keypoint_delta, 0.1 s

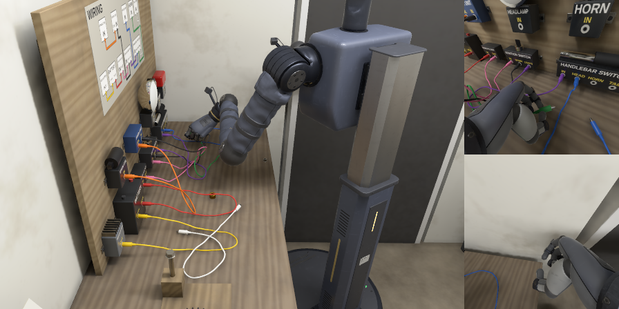R 165 566 1566, -54 84 -6, 17 18 97, 11, tips 17 28 107, 17 66 108, 6 43 74, -10 41 66, -21 39 59. L -156 739 1395, -33 86 40, 73 -4 68, 1, tips 17 -34 106, 19 -56 108, 6 -45 63, -10 -43 56, -22 -42 51. Base. Camera 781, 1 51 86, 100 -1 0

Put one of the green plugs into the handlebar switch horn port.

R500500500499499496501500504t500500500i500499500m500500500r500500500l500500500 L497478507499497503509500507t501495498i501506497m500500500r500500500l500500500 B500500500
